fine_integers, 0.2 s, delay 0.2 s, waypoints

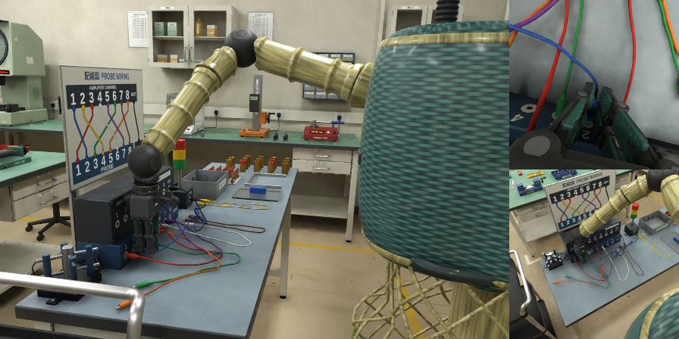R 734 20 44, 1 0 -100, -4 100 0, 12. Base. Camera 256 945 492, 19 -95 -22, -98 -21 3
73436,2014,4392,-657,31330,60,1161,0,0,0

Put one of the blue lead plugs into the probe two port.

74565,2095,4501,-632,31269,81,41,6,1,4
